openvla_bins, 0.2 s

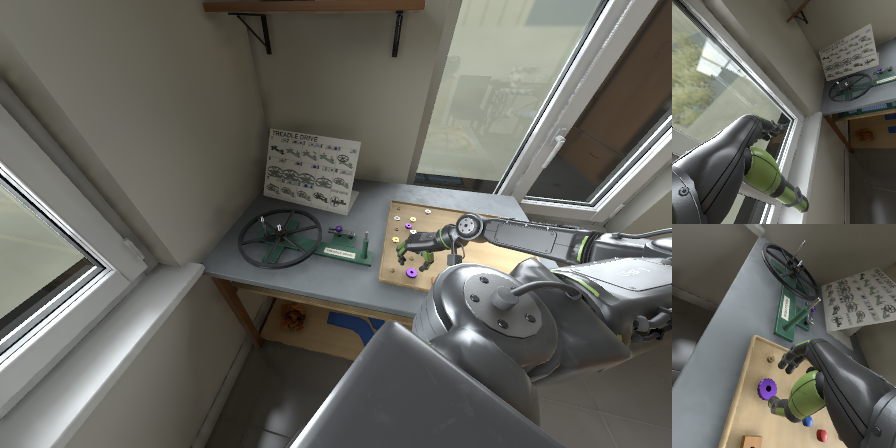R 239 125 701, 2 73 68, -85 -34 39, 44, tips 15 17 124, 23 76 125, 6 76 125, -10 40 66, -21 39 60. L -319 195 -40, -10 56 82, 35 79 -49, 96, tips 15 12 123, 21 -106 124, 4 -106 125, -13 -107 122, -28 -104 102. Base. Head -48 42. Camera 617, 0 -74 -67

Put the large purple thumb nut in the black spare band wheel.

130 137 130 126 129 129 116 128 128 128 128 128 128 128 128 128 128 128 128 128 128 128 128 128 128 128 128 128 255 128 128 128 128 128 128 128 128 128 128 128 128 128 128 128 128 128 128 128 128
